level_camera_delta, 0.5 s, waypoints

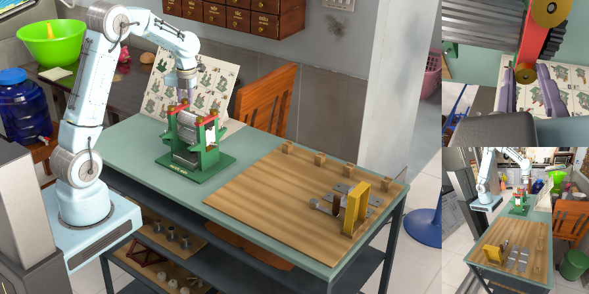R -132 743 1548, 0 100 0, -95 0 30, 25. Base. Camera 955, -1 52 86, 100 3 0

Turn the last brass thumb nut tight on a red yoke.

R497500497500535500475 B500500500
